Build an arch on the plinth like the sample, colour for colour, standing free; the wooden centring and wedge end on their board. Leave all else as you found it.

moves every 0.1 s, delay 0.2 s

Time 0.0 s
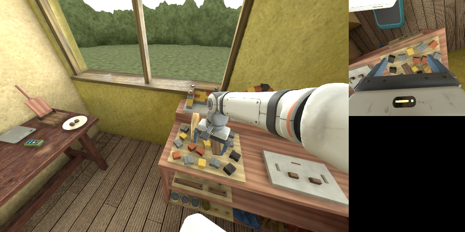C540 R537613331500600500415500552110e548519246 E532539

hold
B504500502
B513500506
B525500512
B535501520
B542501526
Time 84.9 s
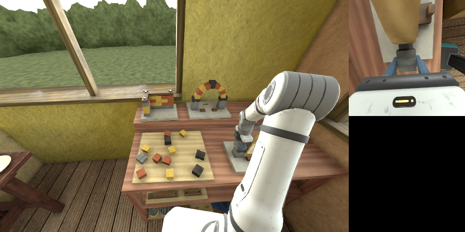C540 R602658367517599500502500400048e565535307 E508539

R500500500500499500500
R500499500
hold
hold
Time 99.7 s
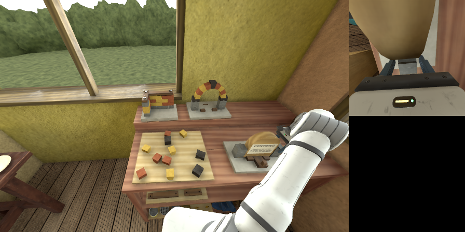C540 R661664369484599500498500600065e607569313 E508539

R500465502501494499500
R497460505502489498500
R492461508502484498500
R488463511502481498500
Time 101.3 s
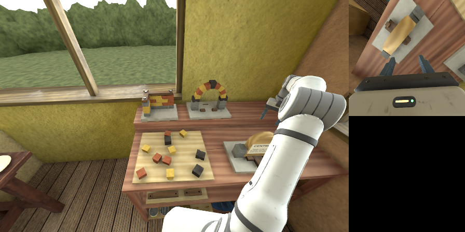C540 R634620383497600497421499561065e581544310 E508539

R460507497499480498500
R461509496499480498500
R461510495499480498500
R462512493499480499500
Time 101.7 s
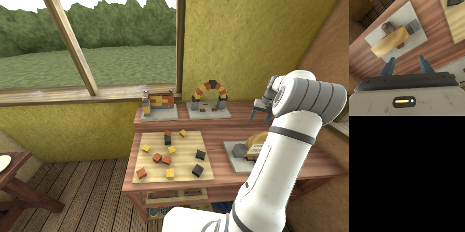C540 R617622382501600496407503537065e571538307 E508539

R462513493499481499500
R463514493498481498500
R463515492498480498500
R463516492498480498500
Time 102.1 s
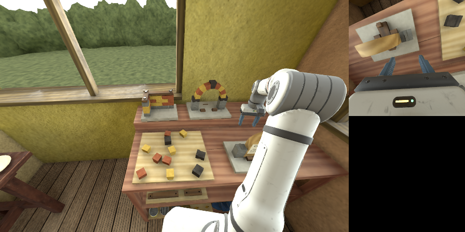C540 R602627380505600495401505510065e563533304 E508539

R464516492498480499500
R464516492497480499500
R464517491497480499500
R464517491497480499500
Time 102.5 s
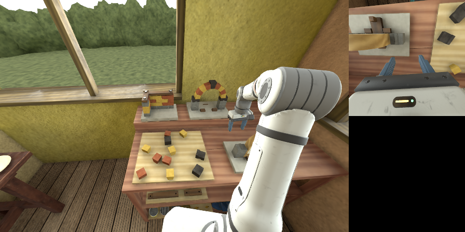C540 R587634377509599494402508482065e556531303 E508539

R464516491497480499500
R464516492497481499500
R465518492497481498500
R465519492497480498500
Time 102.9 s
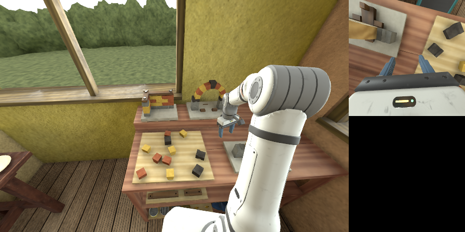C540 R575640374512599493410508458065e552530302 E508539

R466520492496480499500
R467521492496481499500
R468523492496481499500
R469526492495481499500
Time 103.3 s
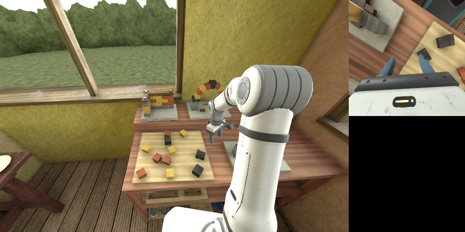C540 R560647370517598493425508435065e545530304 E508539

R472528493495480499500
R478532495495481500500
R483532496496482500500
R490527497497487500500
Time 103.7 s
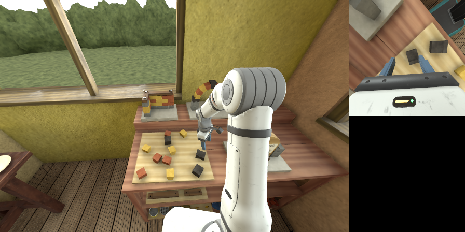C540 R547659367522597491448504414065e538535311 E508539

R495519499498492500500
R499510499499497500500
hold
hold
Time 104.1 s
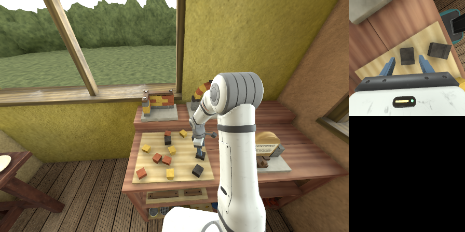C540 R543669366523597491463500407065e536538316 E508539

R500500500
hold
hold
hold
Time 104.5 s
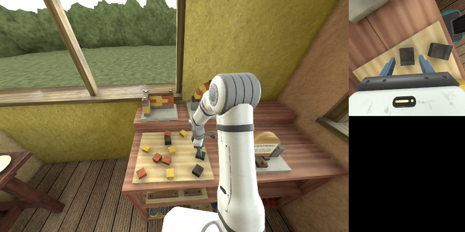C540 R543670366523597491463500407065e536539316 E508539

R500503500
R500508500
R500516500
R500522500500500499500
R500522499
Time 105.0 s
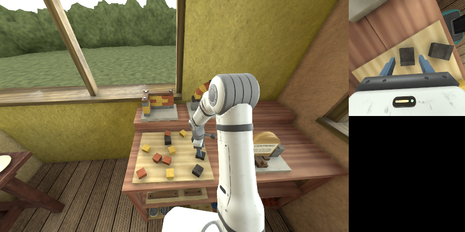C540 R543671366523597491463500407065e535540318 E508539

R500519500
R500513500
R500509500500500500478
R500505500
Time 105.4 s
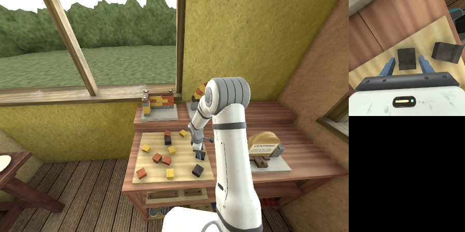C540 R543680366524597491463500407065e535544323 E508539

R500503500
hold
hold
hold
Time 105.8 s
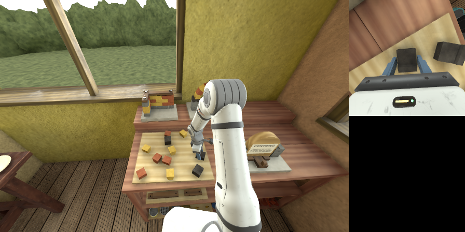C540 R543682366524597491463500407050e535546325 E508539

hold
R500500500500500500492
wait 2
R500494500
R501486499
R502473499501502501500
R505464498502506501500
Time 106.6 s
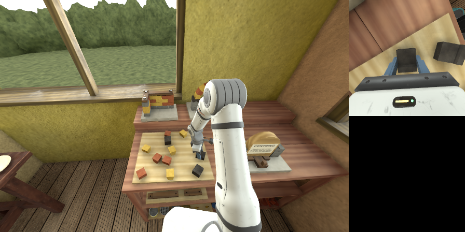C540 R543680366524597491463500407048e535545323 E508539

R515462495503513501500
R526467491504519501500
R535474489505521502500
R539479488505522502500
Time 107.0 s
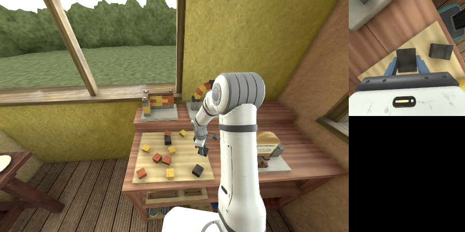C540 R547668365522597491452503412048e538538316 E508539

R541483487505522502500
R542485486504522502500
R542485486504522502500
R541485487504522502500
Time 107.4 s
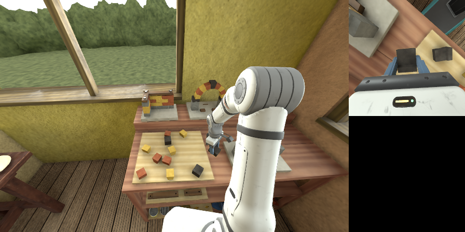C540 R563660360516598492428506431048e546532306 E508539

R541486487503522502500
R541486486503522502500
R542486487502522502500
R542486487502522502500
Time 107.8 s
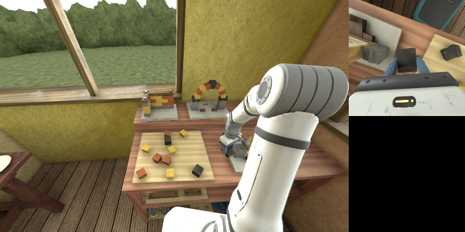C540 R582654354509599493408506460048e556528297 E508539

R542486487502523502500
R542486486502523502500
R542485486501522502500
R542486487501522502500
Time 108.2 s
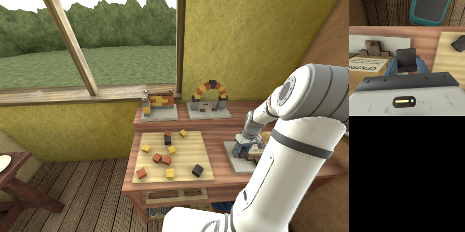C540 R597649349504600494401504487048e561528293 E508539

R542487488501522502500
R542487489501522503500
R543487490500522503500
R544487492500522503500
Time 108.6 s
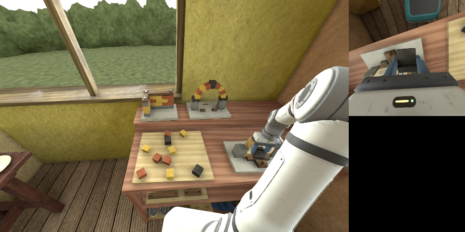C540 R614644344499600495402500518048e568528290 E508539

R544488494499523503500
R544488496499522503500
R544490498499522503500
R544491502499522503500
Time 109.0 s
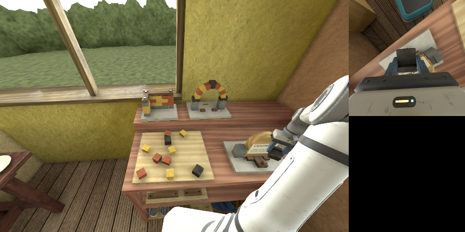C540 R631638341493600496413496548048e577531289 E508539

R544493507498522503500
R543495513498522503500
R540498520498522503500
R536501526497522503500
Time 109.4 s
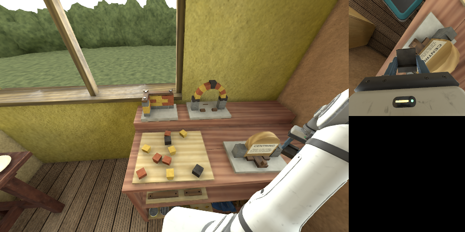C540 R649635343487599497432493573048e588537292 E508539

R531505532497522503500
R527509536497522503500
R522514538497522503500
R517519537497522503500
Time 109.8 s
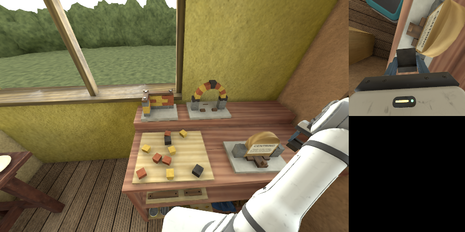C540 R663636354482598498457494590048e601551300 E508539

R508527531496521503500
R499531522496519503500
R494526512498514502500
R494516505499508501500
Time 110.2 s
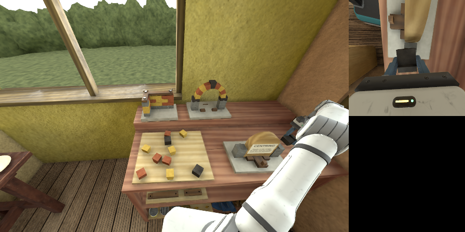C540 R668647368476597498489499599048e611573311 E508539

R495506501
R497503500500501500500
hold
hold
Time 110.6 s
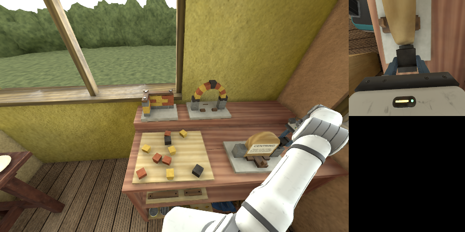C540 R666651369475597499497500600048e611574312 E508539

hold
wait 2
R497503499
R495508499
R495510499
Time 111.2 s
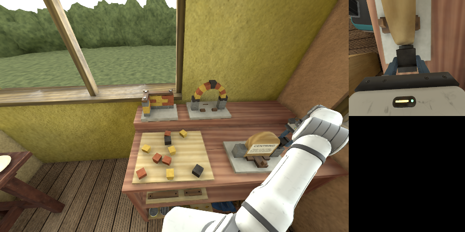C540 R666652369475597500497500600048e611573312 E508539

R496509499
R498507499
R499506500
R501504500
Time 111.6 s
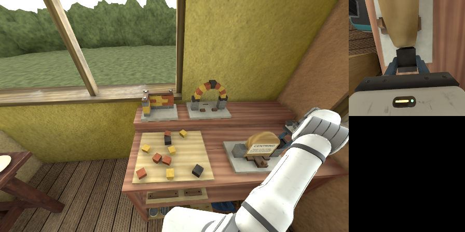C540 R664656369475597500497500600048e611573312 E508539

hold
hold
R501498500
R501499500
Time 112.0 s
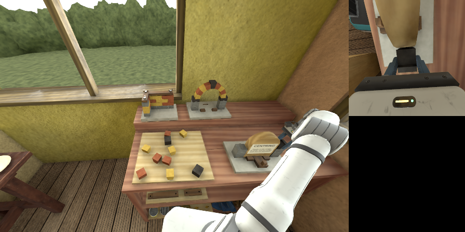C540 R665657369475597500497500600048e611574312 E508539

hold
hold
R500500499500500500517
hold
hold
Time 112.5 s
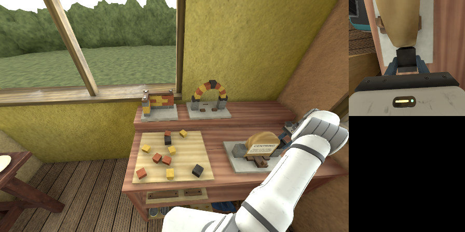C540 R665657369475597500497500600048e611574312 E508539

hold
hold
hold
hold
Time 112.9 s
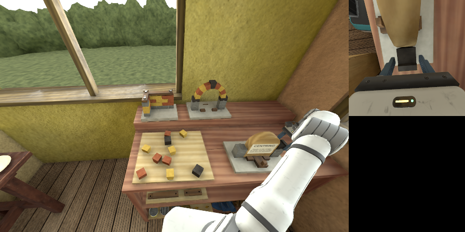C540 R665657369475597500497500600065e611574312 E508539

hold
R501493500
R502485500
R503472500501497499500
R502463500501493498500
R498454499503487495500
R491453497504481492500
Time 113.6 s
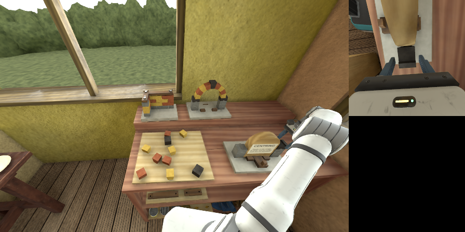C540 R665652369475597500496499600065e611572312 E508539

R479456494505478490500
R468463492504477490500
R460473491503477491500
R455482490502476491500
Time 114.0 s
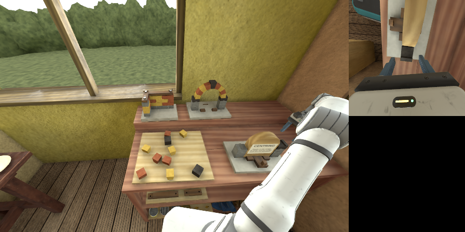C540 R660632368487599500469496595065e598553306 E508539

R452491490501476491500
R450496489500477490500
R450500490500477490500
R450502490499477491500
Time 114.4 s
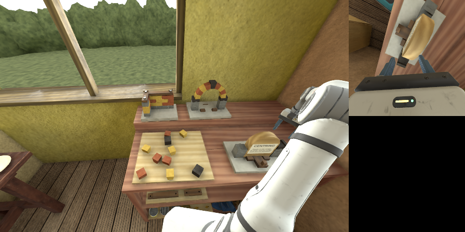C540 R645626364498600501442498582065e584539300 E508539

R451505490498477491500
R451507490497477491500
R451509490497477490500
R451509490496477490500
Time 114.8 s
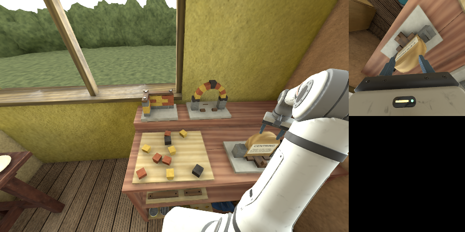C540 R622627359514599501418511556065e565527290 E508539

R451511490495478491500
R452512490494478491500
R452513490494478490500
R452512490493478490500
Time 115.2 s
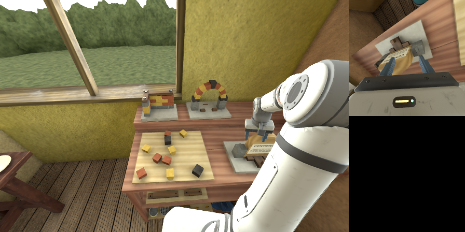C540 R605631356525597502408524530065e556524285 E508539

R452513490492478491500
R453513491491479491500
R452514491491479490500
R452513490490479490500
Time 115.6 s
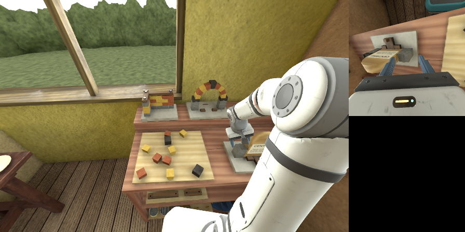C540 R586636352538592503408538498065e548522281 E508539

R452514490489480490500
R452514490489480491500
R452514491488480490500
R452513490487481490500
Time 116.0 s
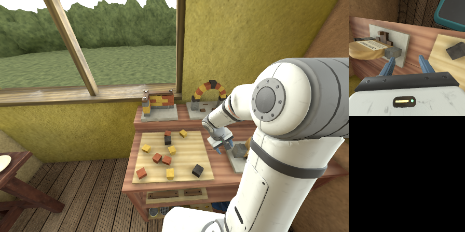C540 R566641348550586504419549466065e540522284 E508539

R452513490486482490500
R452513491486482490500
R452513491485482490500
R452513490485483490500
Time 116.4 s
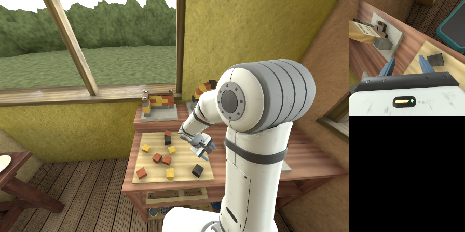C540 R547647344562579504440551438065e529525290 E508539

R452513490484484490500
R452513490483484490500
R451513491483485490500
R452514491483485490500
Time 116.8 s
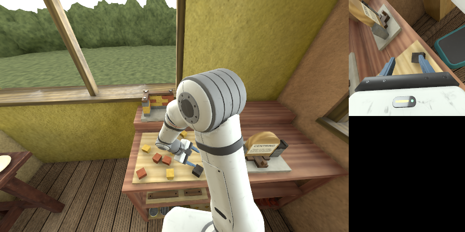C540 R525652340573568505468541415065e509534299 E508539

R452514490482486490500
R454516490481487490500
R459521492482488490500
R467524494484489491500
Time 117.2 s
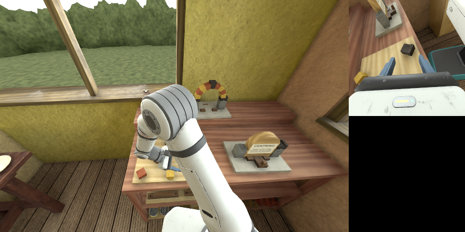C540 R508657336580560506489524404065e495542301 E508539

R479522496489493494500
R490516498494496497500
R498509500
R500504500499499500500
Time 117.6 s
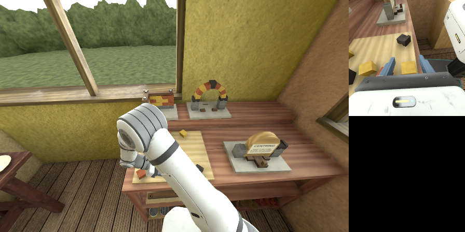C540 R494666333587550506506502400065e479557304 E508539

hold
R500500500
hold
hold
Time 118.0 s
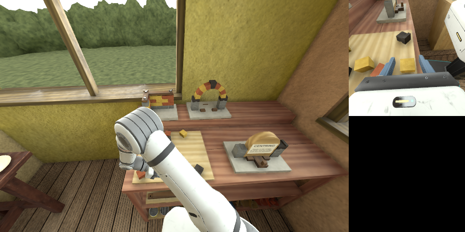C540 R493668333587550506507500400065e478558304 E508539

hold
R500506500500500501500
R500514501
R501522501
R501524500500500501500
R500521499
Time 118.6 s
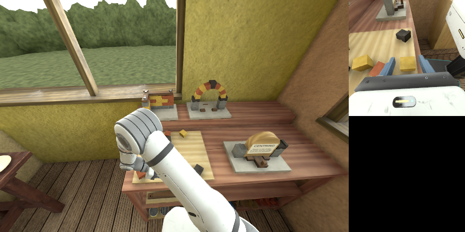C540 R493673334586550506507500400065e476561306 E508539

R500515500500501500478
R500509500500500500500
R500505500
hold
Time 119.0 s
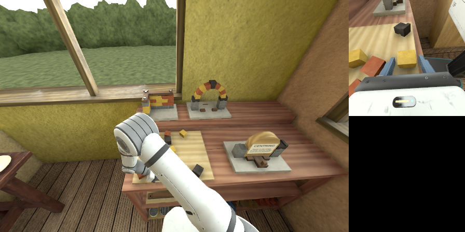C540 R493680334586550505506500400065e474565307 E508539

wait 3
R500500500500500500492
hold
hold
R500493500
R500484500
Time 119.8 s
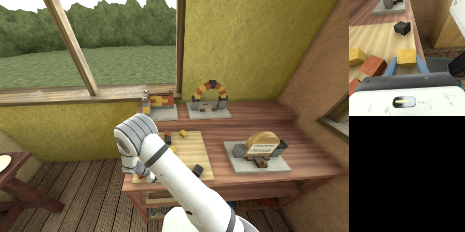C540 R493680333586551506507500400048e473566308 E508539

R502470501500500502500
R506460501500501504500
R518455504500501507500
R532457506500500509500
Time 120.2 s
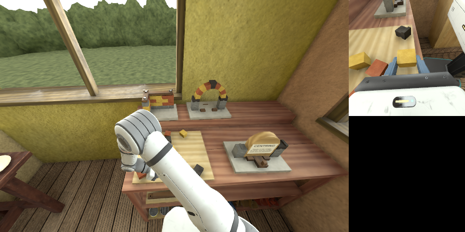C540 R494670334584553506507501400048e479557304 E508539

R543463508499500510500
R548470509499500510500
R551476510500500511500
R553480510500500511500
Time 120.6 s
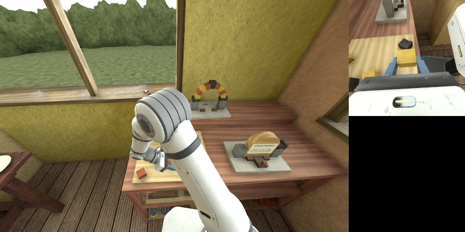C540 R509655337576565505506500400048e499539299 E508539

R555483510500500511500
R555484511500500511500
R555485511500500511500
R555484511500500511500
